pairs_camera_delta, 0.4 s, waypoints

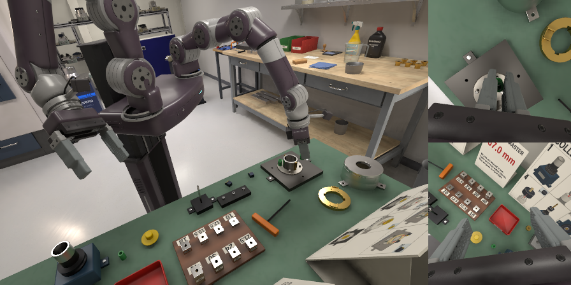R -230 41 440, 60 80 0, -30 22 -93, 94. L 329 40 760, 35 82 45, -29 55 -78, 14. Base. Camera 1420, -12 -83 -54

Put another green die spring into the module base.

R: position x=+0 y=+1 z=+0 rotation rx=-0.1 ry=+0.0 rz=+0.0 | L: position x=+1 y=+25 z=+18 rotation rx=-0.3 ry=+0.2 rz=-0.2 grip=-6
